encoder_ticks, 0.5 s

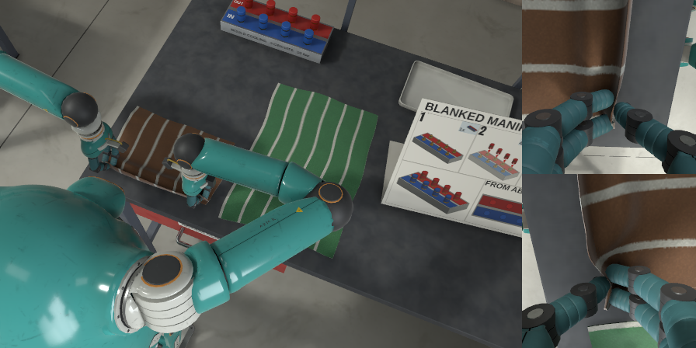R joints 77 58 -76 132 77 -84 91, 312 -138 27, 0 0 -100, 100 0 0, 0, tips 0 -7 146, 12 6 147, -12 6 146. L joints 78 54 -76 131 -102 84 -86, 306 117 27, -1 -1 -100, -100 0 1, 0, tips 0 12 146, 12 -4 147, -12 -3 146. Torso joints 479. Base. Camera -73 -405 1119, 41 12 -90, 37 -93 4
2925,2705,1184,3548,2926,1096,3082,0,0,-7,146,12,6,147,-12,6,146,2933,2661,1185,3538,883,3007,1066,0,0,12,146,12,-4,147,-12,-3,146,479,0,0,2048

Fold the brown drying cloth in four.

2925,2705,1184,3548,2925,1097,3082,49,0,-34,145,12,32,147,-12,32,146,2933,2661,1185,3538,883,3008,1065,48,0,33,145,12,-32,146,-12,-32,146,479,0,0,2048
